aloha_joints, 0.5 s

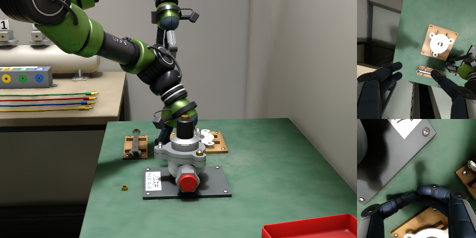R joints -44 12 54 -44 -67 -80, 434 26 3, 0 0 -100, -79 61 0, 2, tips 0 -9 128, 12 9 131, -12 10 131. L joints 13 -7 111 41 -102 97, 417 224 201, 0 0 -100, 17 -98 0, 58, tips 0 38 145, 12 -37 146, -12 -37 146. Torso joints 816. Base. Camera 366 -1021 457, 6 95 -32, 100 -6 0
[0.218, -0.131, 1.940, 0.714, -1.778, 1.690, 0.46, 0.000, 0.038, 0.145, 0.012, -0.037, 0.146, -0.012, -0.037, 0.146, -0.773, 0.213, 0.942, -0.764, -1.163, -1.396, 0.01, 0.000, -0.009, 0.128, 0.012, 0.009, 0.131, -0.012, 0.010, 0.131, 0.816, 0.000, 0.000, 0.000]

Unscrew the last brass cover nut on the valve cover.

[0.219, -0.131, 1.940, 0.714, -1.778, 1.690, 0.46, 0.000, 0.038, 0.145, 0.012, -0.037, 0.147, -0.012, -0.037, 0.146, -0.773, 0.213, 0.942, -0.764, -1.163, -1.395, 0.16, 0.000, -0.018, 0.129, 0.012, 0.018, 0.131, -0.012, 0.018, 0.131, 0.816, 0.000, 0.000, 0.000]
